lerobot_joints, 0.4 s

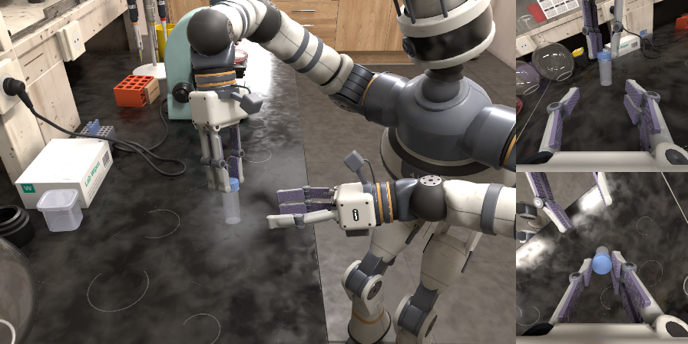R joints 163 28 59 72 -44 -81 119, 520 -142 148, 13 25 -96, 98 8 16, 31. L joints 139 40 71 125 13 27 74, 485 -48 106, 58 -78 -24, -81 -50 -30, 75. Torso joints 323. Camera 866 307 539, -56 -61 -56, -73 69 -1
{"right_j1.pos": 163.3, "right_j2.pos": 28.0, "right_j3.pos": 59.1, "right_j4.pos": 71.9, "right_j5.pos": -44.3, "right_j6.pos": -81.5, "right_j7.pos": 119.2, "right_grip.pos": 26, "left_j1.pos": 139.2, "left_j2.pos": 40.2, "left_j3.pos": 70.9, "left_j4.pos": 125.5, "left_j5.pos": 13.3, "left_j6.pos": 27.3, "left_j7.pos": 74.5, "left_grip.pos": 62, "t1.pos": 322.8}

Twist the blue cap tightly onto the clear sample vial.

{"right_j1.pos": 156.4, "right_j2.pos": 23.9, "right_j3.pos": 54.6, "right_j4.pos": 56.1, "right_j5.pos": -49.7, "right_j6.pos": -92.1, "right_j7.pos": 107.5, "right_grip.pos": 0, "left_j1.pos": 152.3, "left_j2.pos": 51.3, "left_j3.pos": 65.2, "left_j4.pos": 134.9, "left_j5.pos": 22.1, "left_j6.pos": 23.1, "left_j7.pos": 71.1, "left_grip.pos": 62, "t1.pos": 322.8}
